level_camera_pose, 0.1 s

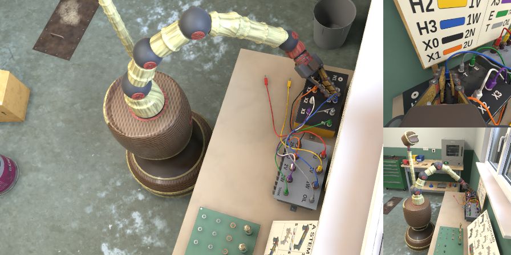R 283 1671 772, 59 48 -66, -75 1 -66, 12. Camera 1788, -15 92 37, 99 17 0
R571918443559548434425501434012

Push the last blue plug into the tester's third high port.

R571918443558548434425501434027
